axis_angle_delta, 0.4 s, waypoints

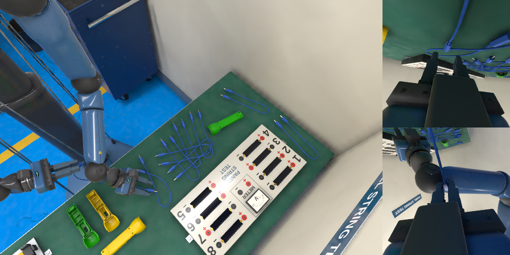R 257 43 226, 18 94 -29, -98 18 0, 12. L 417 195 43, 49 47 -73, -69 73 1, 34. Base. Camera 685 224 1011, -35 26 -90, 60 80 -1

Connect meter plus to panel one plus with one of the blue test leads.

right position: 0.0 0.0 0.0; rotation: -0.98 0.19 0.05 0.2; gripper: 0.0
left position: 0.1 0.2 -0.7; rotation: 0.54 -0.68 -0.50 16.5; gripper: 2.7
base: 0.0 0.0 0.0
